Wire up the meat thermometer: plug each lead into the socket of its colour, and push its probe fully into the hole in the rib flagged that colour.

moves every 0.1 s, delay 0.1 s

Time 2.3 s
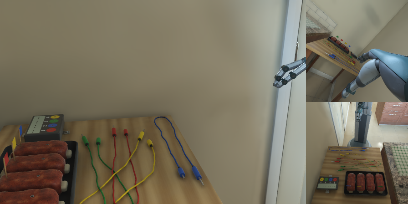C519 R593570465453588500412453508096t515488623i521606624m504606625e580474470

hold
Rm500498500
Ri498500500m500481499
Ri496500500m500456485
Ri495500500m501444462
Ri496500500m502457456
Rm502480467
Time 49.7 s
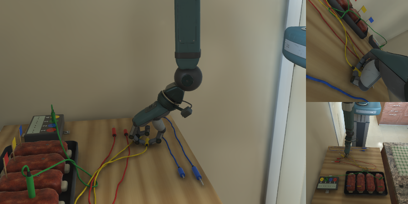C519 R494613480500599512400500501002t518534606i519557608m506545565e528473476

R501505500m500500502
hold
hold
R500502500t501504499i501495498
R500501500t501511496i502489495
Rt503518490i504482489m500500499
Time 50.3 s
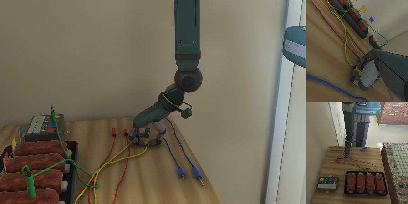C519 R494614480500599512400499501001t518535605i518558607m506544568e528474476

Rt503522487i504480486m500500498
Rm500500497
Ri505480485m500500497
hold
R500499501m500501498
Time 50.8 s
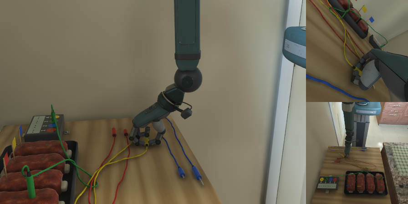C519 R494614480500599512400499501000t518536605i519557608m507544565e528473476

R500491501
R499480501t503519489i504481487
R497466502498503502500t502515492i503484490m500501498
R493457504496506504500t502511495i503488493
R486453507494510506500t502509496i502489494
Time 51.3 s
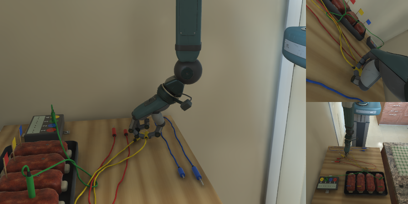C519 R493606480499599511400499503000t517536606i519557608m507545563e531466475

R480454510493512507500
R473459513492513508500m500499501
R467465515492513509500t501510495
R463471516491513509500
R462476517491513509500
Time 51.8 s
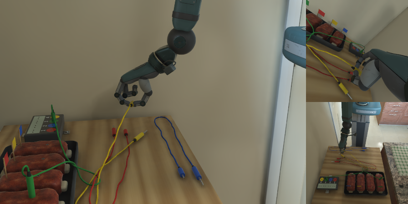C519 R481584485486599500404487525000t518535606i522556608m507545562e541451477

R461481518491513510500
R460485519491512510500t502511494i499488492
R459488519490512510500
R460491518490511511500t503510495i499489493
R462494517490511511500t503512494i498488492
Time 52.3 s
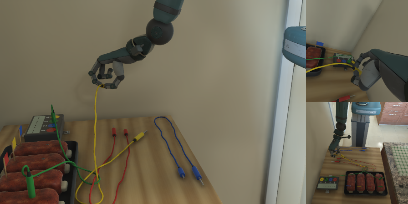C519 R459574495468594488416477549000t517535606i524556608m507545562e540452480

R463496517489511511500t504515492i497486490
R464499517489510511500t504517490i498484488
R466501516489509512500t504519489i503482487
R469503515489509512500t503521487i504481485
R472504514489509512500t503522486i504480484
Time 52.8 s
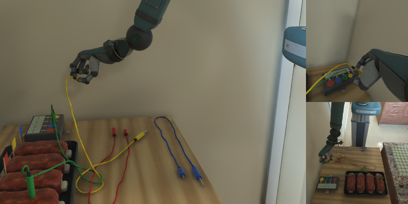C519 R439571503447582479432473568000t519535606i519556608m507545562e534463484

R475506513488508512500
R477508512488508512500
R479509510488507512500
R482510509488506512500t503519488i504481486
R485511508488506513500t503520487i504480485
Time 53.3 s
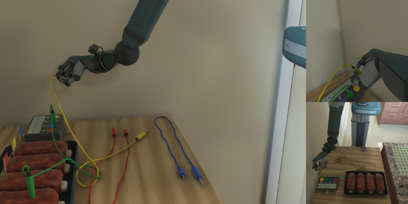C519 R425574509428563473448477582000t518536606i519557608m507545562e529478487

R487513507487505513500t503518489i504482487
R490514506487505512500t502516491i503484489
R492515505487504512500t502515492i503485490
R495516504487504513500t502511495i503488493m500501499
R497517503487503513500t501509496i501490494
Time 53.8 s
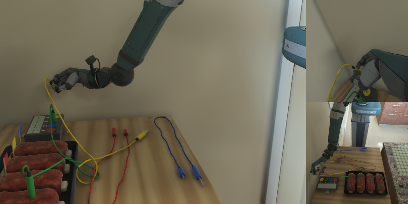C519 R418580512413538468461486591000t519536606i519557608m507545562e526496488

R498518502487502512500m500501500
R499518501488502511500t501510495m500500501
R500517501490501509500m500499501
R501516501493501507500i502490493
R500514501496500504500
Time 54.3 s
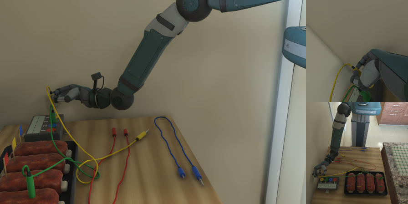C519 R416588513407512466466498594001t519535606i518557608m507546562e526515488

R500512501
hold
R501502501500500500500
hold
hold
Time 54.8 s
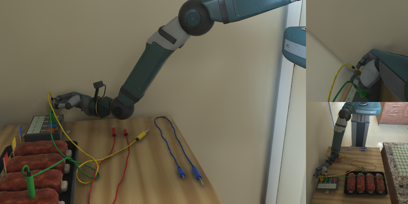C519 R416593513406507466466500594001t519535606i518557608m507545562e528523487

hold
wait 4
R500503501i503489493
R501506502500500499500t501511494i503488492
R501508501
R501507500i497488492
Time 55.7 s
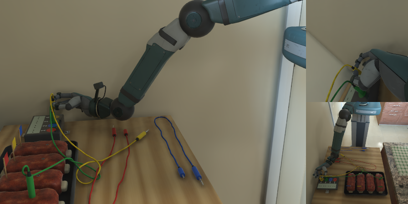C519 R416594514406507467467501594000t518535606i524556608m507545562e528524487

R500505500501500500500
R500504501
R501506501500500500500
R500505500
R500504500t501513494i500487491
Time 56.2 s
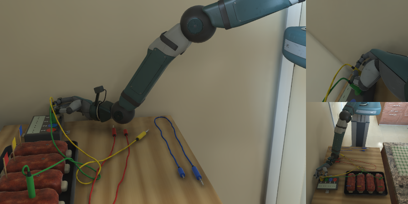C519 R417597514406508467467500594000t519535606i521556608m507545562e529528487

Rt501515492i501485489
Rt502518490i502483487
Rt502520488i502481485
Rt503522486i504479483
R501504499t503524484i506478482
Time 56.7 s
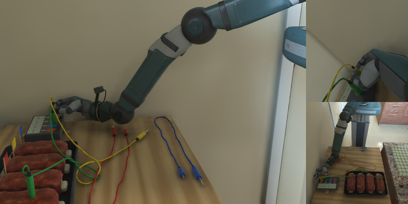C519 R416597514406508467467500594000t519536606i519556608m507545562e529529487

Ri505477482
R501503499
R501501499
R501500499
R500500499
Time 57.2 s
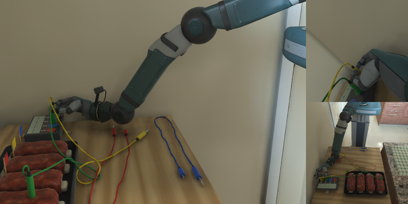C519 R417597514406508467467500594000t520536606i519557608m507545562e529528487

R500501499t502522486i505478483
R500503499t501518489i504481486m500501499
R500504499t500514492i503484489m500501498
Rt500513493i503486490
Rt501516491i504484488m500499500
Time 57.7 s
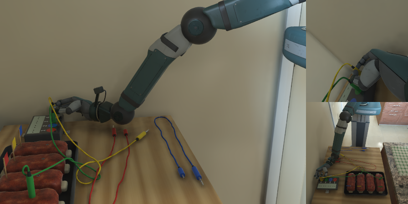C519 R416597513406508467466500594000t520536606i519557608m507546562e529529487

Rt501518489i504481486m500499501
Rt502521487i505479484
Rt502523485i506477482m500500501
R502504500i506477481
R503504500
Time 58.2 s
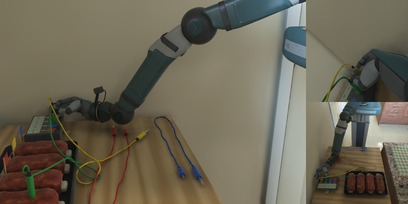C519 R416597513406508466466500594000t520536606i519557608m507545562e529529487

R504504500
R505504499
R506504499
hold
R503503500
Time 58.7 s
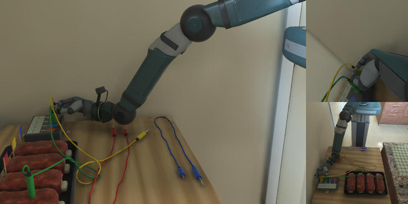C519 R418597513406508467467500594000t520536606i519557608m507545562e529527487

hold
hold
hold
R501501500
R500498500
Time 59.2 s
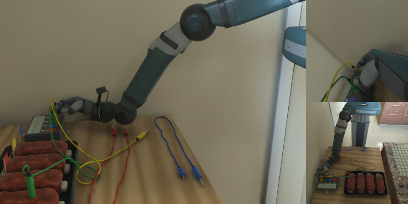C519 R418597513406508467467500594000t520536606i519556608m507545562e529526487

R497496501
R495495502t501522486i506478482
R496497502t500518489i505481485m500500499
Rt499514492i503484488m500501498
Rt499510495i503487491
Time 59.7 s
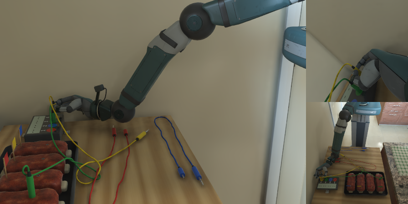C519 R417596514406508467467500594000t519536606i518557608m507545562e528526487

R500500500m500501500
Rm500499501
hold
hold
hold
hold
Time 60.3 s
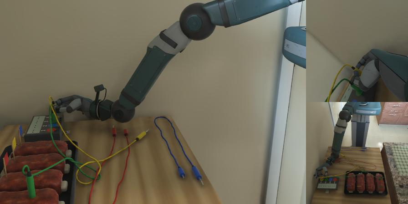C519 R417596514406508467467500594001t517535606i519556608m507545562e529526487

R499500500499500502500
R498499500498500504500
R497500500498500505500
R497501501499500505500
R499503501499500503500
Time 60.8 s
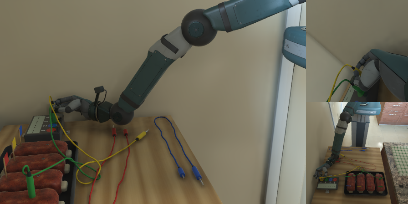C519 R416596514406502467467500594001t517535606i519556608m507545562e530530487

R500502501
R500502500
R500503500
R501503500501500499500
R501503501501500498500t501512495m500500501
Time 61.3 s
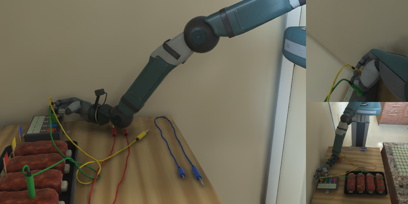C519 R416597514406500467467500594000t517535606i519556608m507545562e531534486

R501503501501500497500t502515493i504484489
R502503501501500497500t502516492i504483488
R501502501501500498500t502514493i504485489
Ri504484488
Rt502517491i504482486
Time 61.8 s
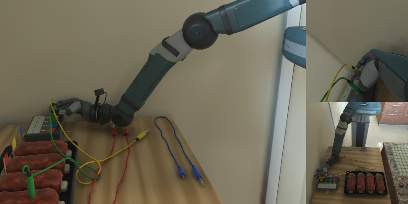C519 R416598514406505467467500594000t518535606i518556608m507545562e530532486

Rt502520489i505480484
Rt502522487i505479482
Rt503524485i506477480
R501501500500500499500
R501502501
R501503501500500498500
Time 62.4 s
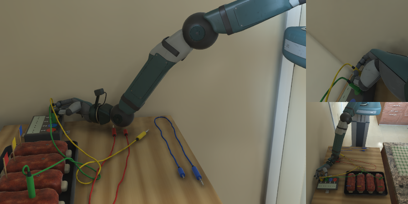C519 R416598514406505467467500594000t518536606i519557608m507545563e530532486

R501503500501500497500
R500503500501500497500
R501505500501500496500
R502506500501500495500
R501508500501500493500
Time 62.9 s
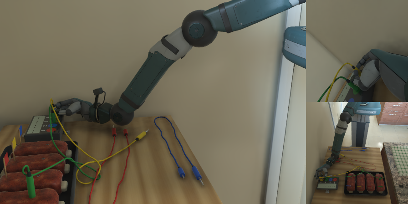C519 R416599514406510467467500594000t519536606i518557608m507545563e530530487

R501510500501500493500
R502512500500500495500
R501513500
R501514500t501524483i505477482
R502514500499500498500
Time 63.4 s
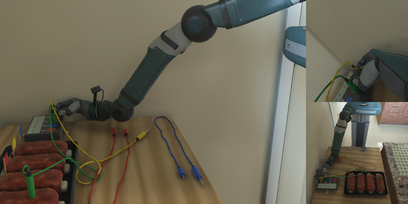C519 R416600514407516467466501594000t521536606i519556608m507545563e529528487

R502514500
hold
R501512500499500498500
hold
hold
